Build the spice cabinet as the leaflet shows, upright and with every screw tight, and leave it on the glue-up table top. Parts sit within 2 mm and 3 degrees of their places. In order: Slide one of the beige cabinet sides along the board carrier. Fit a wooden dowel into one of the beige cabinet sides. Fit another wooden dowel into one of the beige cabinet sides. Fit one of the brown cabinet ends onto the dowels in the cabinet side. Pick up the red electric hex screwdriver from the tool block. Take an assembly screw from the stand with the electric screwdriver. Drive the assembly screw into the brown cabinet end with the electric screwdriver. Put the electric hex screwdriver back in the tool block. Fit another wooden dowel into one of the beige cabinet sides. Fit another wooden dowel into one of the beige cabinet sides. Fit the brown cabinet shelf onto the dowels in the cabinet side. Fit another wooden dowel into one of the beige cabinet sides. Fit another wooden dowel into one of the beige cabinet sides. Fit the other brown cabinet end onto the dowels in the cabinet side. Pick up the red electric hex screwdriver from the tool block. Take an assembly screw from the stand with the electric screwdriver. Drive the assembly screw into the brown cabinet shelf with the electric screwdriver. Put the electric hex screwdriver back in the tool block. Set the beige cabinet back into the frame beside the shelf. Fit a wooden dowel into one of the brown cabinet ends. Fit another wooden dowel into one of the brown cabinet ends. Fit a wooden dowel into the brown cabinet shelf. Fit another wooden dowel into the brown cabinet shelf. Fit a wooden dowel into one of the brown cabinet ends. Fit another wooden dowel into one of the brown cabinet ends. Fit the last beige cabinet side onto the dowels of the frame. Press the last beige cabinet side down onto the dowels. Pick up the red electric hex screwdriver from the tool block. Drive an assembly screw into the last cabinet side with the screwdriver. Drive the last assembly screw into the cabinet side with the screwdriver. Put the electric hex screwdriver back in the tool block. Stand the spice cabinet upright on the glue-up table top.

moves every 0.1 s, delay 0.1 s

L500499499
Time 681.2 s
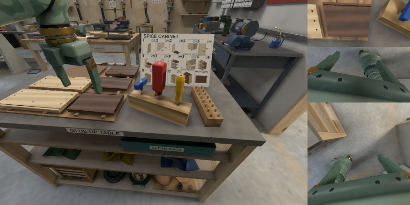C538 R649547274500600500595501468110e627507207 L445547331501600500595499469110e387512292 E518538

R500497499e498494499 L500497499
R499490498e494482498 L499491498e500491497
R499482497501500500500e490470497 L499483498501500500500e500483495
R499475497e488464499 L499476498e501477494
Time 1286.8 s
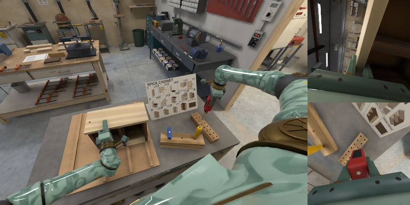C545 R591636385500600501523499597042e606553318 L436628343465501594498600498016e411591249 E470545

R500505498
R499503498
R499500498
R499495498
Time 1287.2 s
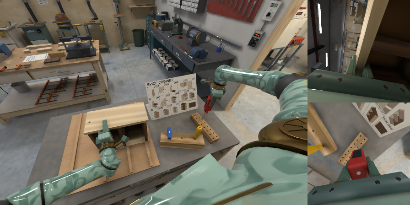C545 R591635384501600501523499597042e605553317 L436628343465501594498600498016e410591248 E470545

R500487498
R500479498
R500476498
R500477499
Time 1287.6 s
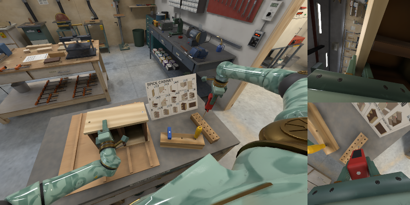C545 R591629384500600500523500597042e607550316 L436628343465501594498600498016e410591248 E470545

R501481499
R500486499
R500492499
R500496499
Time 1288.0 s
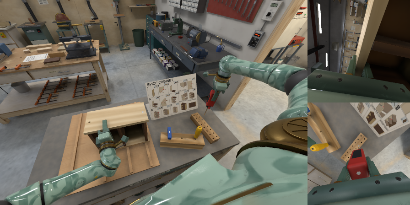C545 R591623384500600500523500597042e608548315 L436628343465501594498600498016e410591248 E470545

hold
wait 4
R501512499
R501523499500501500500
R500517499
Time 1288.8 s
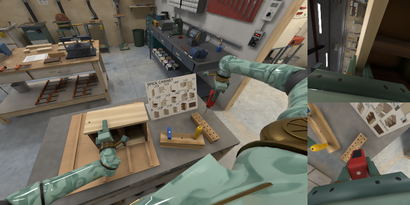C545 R591627384500600500523500597042e607550316 L436628343465501594498600498016e410591248 E470545

R500505499
hold
hold
hold
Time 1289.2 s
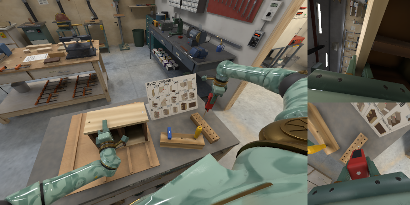C545 R591630384500600500524500597042e607551316 L436628343465501594498600498016e410591248 E470545

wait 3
R501501499
R502505498
R502508498
R501508498
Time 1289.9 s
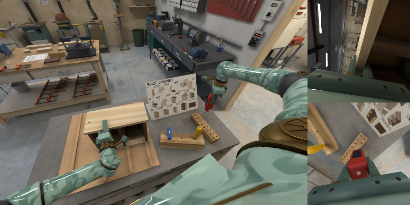C545 R591632384500600500524500597042e606552317 L436628343465501594498600498016e410591248 E470545

R501506498
R501504498
R500502499
R500502499
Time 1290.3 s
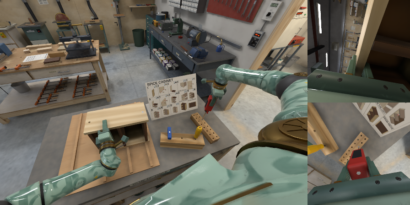C545 R591635384500600500524500597042e606553317 L436628343465501594498600498016e410591248 E470545

R500502499
R500502499
R501503499
R501504499
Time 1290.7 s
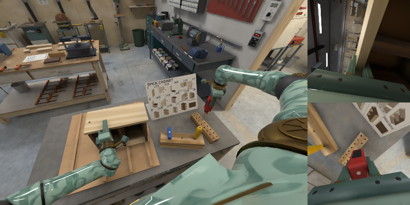C545 R591636384500600500524500597042e606553317 L436628343465501594498600498016e410591248 E470545

hold
hold
R500500498
R500498498
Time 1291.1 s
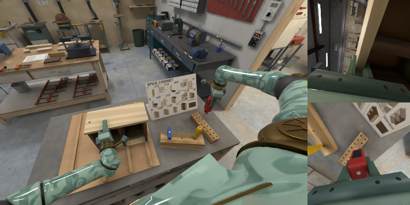C545 R592636384500600500524500597042e606554317 L436628343465501594498600498016e410591248 E470545

R501495499
R501490499
R500483499
R500478499
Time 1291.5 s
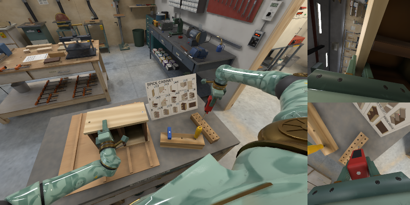C545 R591634384500600500524500597042e606552316 L436628343465501594498600498016e410591248 E470545

R500476499
R500476499
R500480499
R500486499
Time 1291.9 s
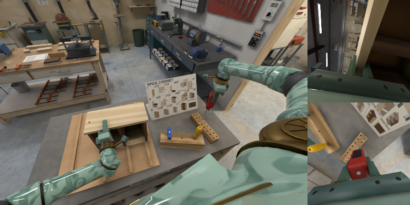C545 R591625384500600500524500597042e609549315 L436628343465501594498600498016e410591248 E470545

R500492499
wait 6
L500499499500500500500
hold
hold
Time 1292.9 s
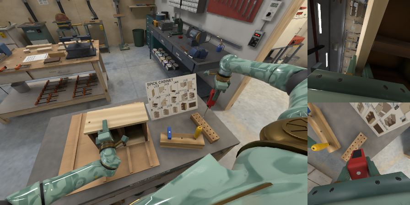C545 R591622384500600500524500597042e609548315 L436628343465501594498600498016e410591248 E470545

hold
hold
L500499499
hold
hold
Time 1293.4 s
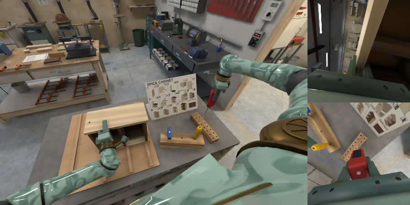C545 R591622384500600500524500597042e609548315 L436628343465500594498600499016e410591248 E470545

hold
L500499500500500500529
hold
hold
hold
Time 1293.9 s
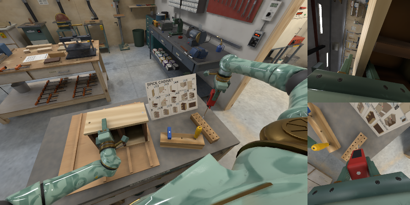C545 R591622384500600500524500597042e609548315 L436628343465500594497600499045e410591248 E470545

R499498499 L500501498
R490496499 L502499492
R478493499 L505498485
R463491499 L508499477
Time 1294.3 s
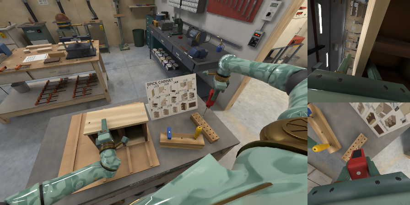C545 R587621384500600500524500597042e608549316 L437627340465501594497600498045e409592246 E470545

R452490499 L511501469500499500500
R447488499 L512501465e497510482
R446488498 L513501465e498510483
R447488499 L513500470e499509485
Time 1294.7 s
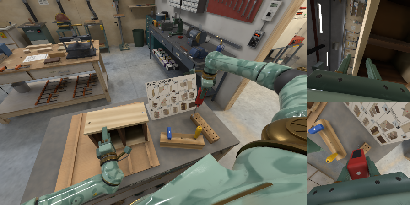C545 R566617384500600500524500597042e602551321 L442628327465501594498600498045e407596239 E470545

R446489499 L512500476
R446489499 L507499486
R448489499
R457490499
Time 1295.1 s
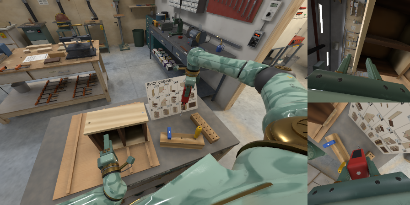C545 R543613383500600500524500597042e591553328 L446628320465501594497600498045e408598235 E470545

R468492499
R483495499
R494497499
hold
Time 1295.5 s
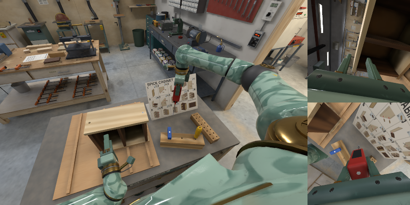C545 R535611383500600500524500597042e586554331 L446628320465501594497600498045e408598236 E470545

hold
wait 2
L500500499
L500501499
hold
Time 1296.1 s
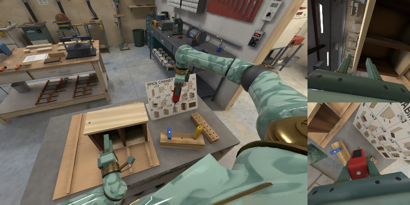C545 R535611383500600500524500597042e586554331 L446628320465501594497600498045e408598235 E470545

hold
hold
B501503500
B503515500
B507530500
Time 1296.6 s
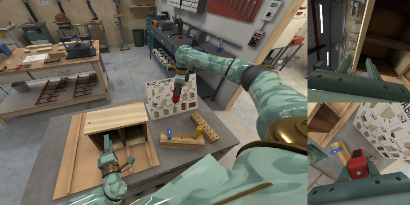C545 R534611383500600500524500597042e584554330 L445628320465501594497600498045e406598235 E470545

L495500498500500499500 B510542499
B511547499
B510543499
B507531500
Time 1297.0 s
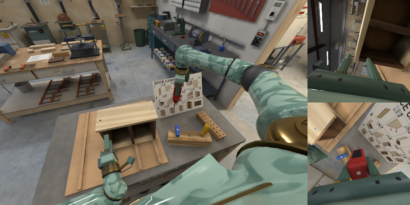C545 R535611383500600501524499597042e586554331 L446629320465501593498600498045e407598235 E470545

B503515500
L506499501
hold
hold
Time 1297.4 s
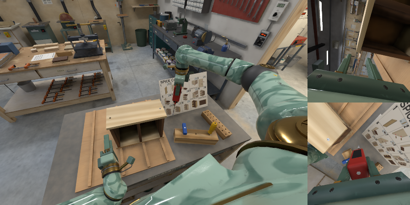C545 R535611383500600500524500597042e586554331 L445629320465501594498600498045e408598236 E470545

hold
hold
hold
hold
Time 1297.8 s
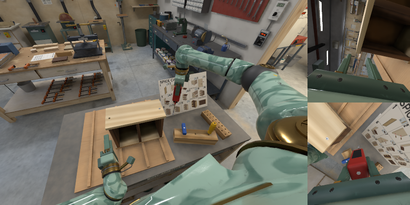C545 R535611383500600500524499597042e587554331 L446629320465501594498600498045e408598236 E470545

R496488502 L522498511
R489476504501500500500 L542497522501501500505
R483462507 L551497527501502500500e545506527
R480454508502500501500 L549497525e543502526
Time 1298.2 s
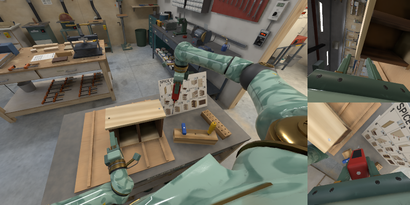C545 R532605385500600501524499597042e583551333 L457628326465500594498600499050e420601242 E470545

R477448509 L532497515
R476448508502500501500
R472449506502500501500 L500499499
R469453503
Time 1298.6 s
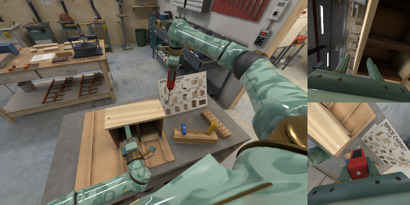C545 R523586388499600503524497597042e576544336 L467627331466500594498600499050e427601246 E470545

R464456499502500500500
R461463494 L500500500
R456470486
R452478480500499501500
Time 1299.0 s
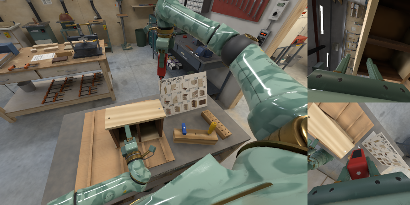C545 R509568388499600505524495597042e563534339 L467627331466500594498600499050e427601246 E470545

R451487475
R452494473499500500500
R453500471
R454502470498500500500
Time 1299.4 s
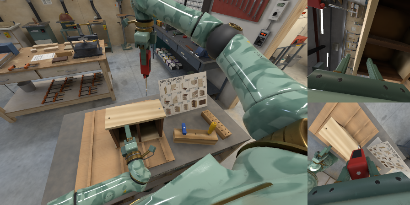C545 R486562377499600505523496597042e546528339 L467627332466500594498600499050e427601246 E470545

R453503468
R453503469499499500500
R453504468499499500500
R454504469499500500500
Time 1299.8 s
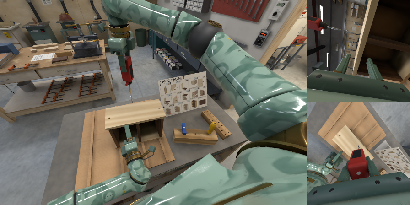C545 R468564366500600503523497597042e535527338 L467627332466500594498600499050e427601246 E470545

R454503470499500500500
R455503470499500500500
R463502475499500500500
R474501482
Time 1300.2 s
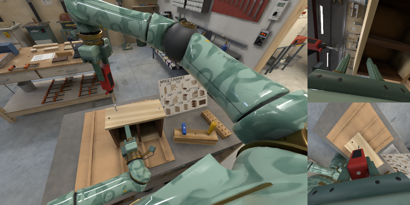C545 R447567351500600501523499597042e514526329 L467627332466500594498600499050e428601246 E470545

R487500491
hold
hold
hold
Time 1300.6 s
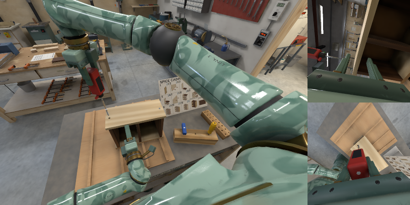C545 R441567348500600500523500597042e510526327 L467627332466500594498600499050e427601246 E470545

hold
hold
hold
hold
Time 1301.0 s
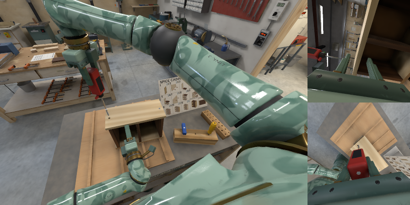C545 R442567348500600500523500597042e510526327 L467627332466500594498600499050e428601246 E470545

hold
hold
L498500504
L495500511501501500500
L492500519
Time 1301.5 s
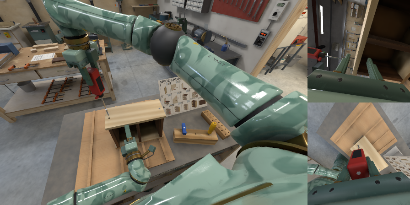C545 R442567348500600500523500597042e510526327 L467627333466500594498600499050e427600248 E470545

L491501524
L490500528
L491500527
L492499523
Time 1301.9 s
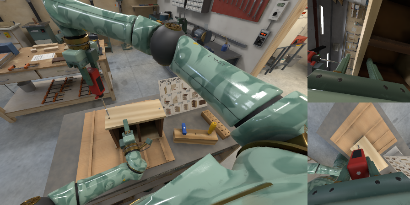C545 R442567348500600500523500597042e510526327 L463628344467499594498600500050e430596253 E470545

L495500516e504491511
L497500508
hold
hold
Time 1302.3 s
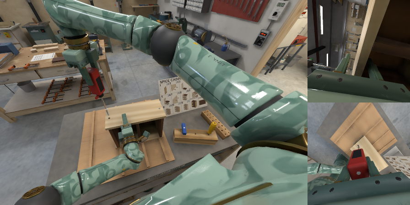C545 R442567348500600500523500597042e510526327 L460628350467499594498600500050e431594256 E470545

L500499499500500500460
L500499499500500500460
L500499500500500500460
hold
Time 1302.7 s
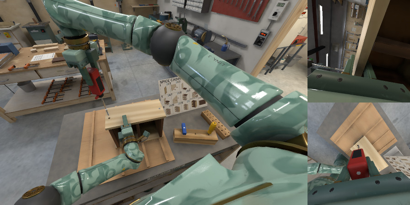C545 R442567348500600500523500597042e510526327 L460628349467500594498600500016e431594256 E470545

hold
hold
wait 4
R500501497
R499504496499500500500
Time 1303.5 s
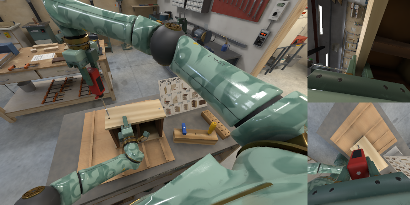C545 R442567348500600500523500597042e510526327 L460628350467500594498600499016e431594256 E470545

R500506496
R500506497
R501506498
R501507499
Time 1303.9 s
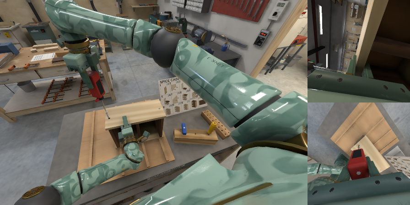C545 R441571347500600499523501597042e511528328 L460628350467500594498600499016e431594256 E470545

R500506499
R500503499
R500501499
hold
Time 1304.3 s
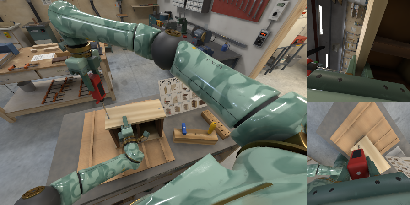C545 R441573347500600499523501597042e511530328 L460628350467500594498600499016e431594256 E470545

hold
hold
R501499499
R501502499
R500505500
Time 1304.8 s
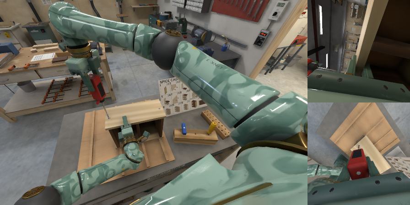C545 R441574347500600499523501597042e511530329 L460628350467500594498600499016e431594256 E470545

R500506500
R500506499
R501506499
R501505499
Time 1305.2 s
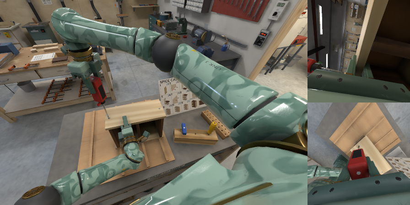C545 R441576347500600499523501597042e511532329 L460628350467500594498600499016e431594256 E470545

R501507499
R500508500500500499500
hold
hold
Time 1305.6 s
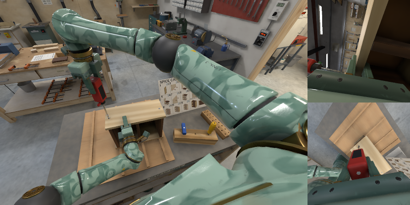C545 R441576347500600500522500598042e511532329 L460628350467500594498600499016e430594256 E470545

hold
hold
R501508499
hold
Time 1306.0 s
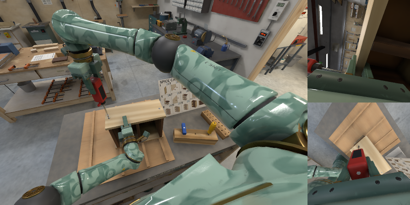C545 R441577347500600500522500598042e511532329 L460628350467500594498600499016e431594256 E470545

hold
R500507500
R500507500
R500507499
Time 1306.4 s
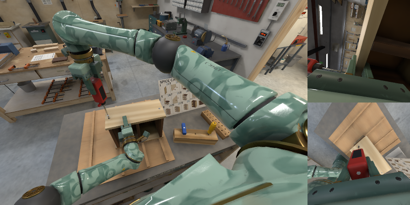C545 R441578347500600500521500598042e511533329 L460628350467500594498600499016e431594256 E470545

R501507499
R501507499
R501507500
R500507500
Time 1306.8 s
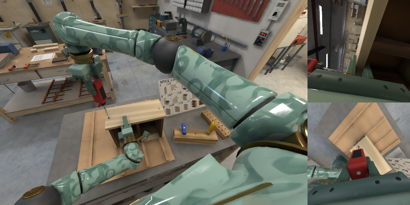C545 R441578347500600500521500598042e511533329 L460628350467500594498600499016e431594256 E470545

R500507499
R500507499
R501508499
hold
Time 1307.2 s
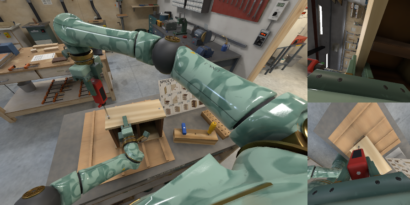C545 R441579347500600500521500598042e511533329 L460628350467500594498600499016e431594256 E470545

R501508500
hold
hold
R500508499
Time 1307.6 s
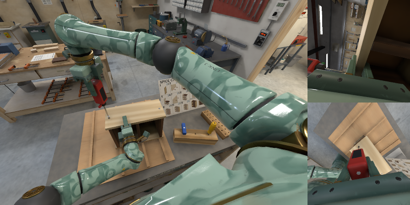C545 R441579347500600500520500598042e512534329 L460628350467500594498600499016e431594256 E470545

hold
R501508499
hold
R501508500
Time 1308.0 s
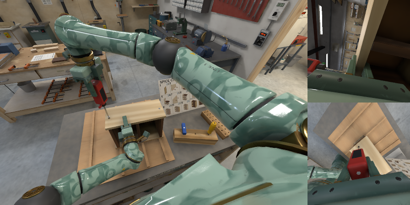C545 R441580347500600500520500598042e512534329 L460628350467500594498600499016e431594256 E470545

hold
hold
R500508499
hold
